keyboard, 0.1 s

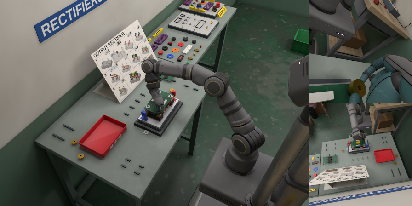R 22 927 874, 0 100 0, 28 0 -96, 13, tips 15 22 91, 15 56 92, 5 38 53. Base. Camera 1032, 0 71 71, 100 0 0

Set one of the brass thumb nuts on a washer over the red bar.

> k1 e8 x13 thumb -1 2 -1 index 0 -3 -1
